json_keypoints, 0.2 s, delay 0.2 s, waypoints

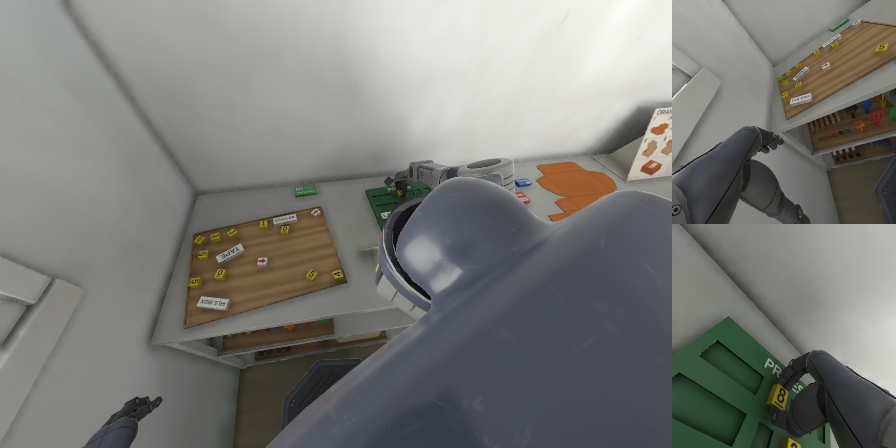R 359 -759 30, -11 -14 -98, 80 -60 0, 29, tips 16 25 124, 23 68 125, 6 69 125, -10 43 56, -22 42 51. L 280 210 153, 0 0 -100, -94 33 0, 96, tips 15 12 123, 21 -106 124, 4 -106 125, -13 -107 122, -28 -104 102. Base. Head -47 52. Camera 83 -57 706, 42 -45 -79, -73 -69 0
{"right": {"points": [371.8, -742.0, 148.5, 339.5, -744.4, 30.4, 378.7, -773.8, 30.4], "thumb": [15.6, 24.5, 124.2], "index": [23.2, 68.0, 125.3], "middle": [6.0, 69.1, 124.9], "ring": [-10.0, 42.6, 55.7], "little": [-21.7, 41.8, 50.6]}, "left": {"points": [279.7, 209.9, 273.3, 224.8, 229.1, 153.4, 334.4, 191.0, 153.3], "thumb": [15.0, 12.0, 123.1], "index": [21.1, -105.7, 124.2], "middle": [4.0, -106.2, 125.3], "ring": [-12.6, -106.9, 121.5], "little": [-28.2, -104.4, 102.2]}, "base": [0.0, 0.0, 0.000], "head": [-0.815, 0.908]}

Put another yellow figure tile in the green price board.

{"right": {"points": [372.3, -741.8, 151.7, 336.1, -741.7, 33.6, 383.1, -776.6, 33.6], "thumb": [15.6, 18.0, 124.3], "index": [23.2, 76.1, 125.2], "middle": [6.0, 75.1, 124.9], "ring": [-10.1, 42.7, 57.0], "little": [-20.8, 40.4, 51.8]}, "left": {"points": [279.5, 210.9, 272.7, 224.7, 230.0, 152.8, 334.3, 191.9, 152.7]}, "base": [-0.3, -0.1, 0.000], "head": [-0.814, 0.907]}
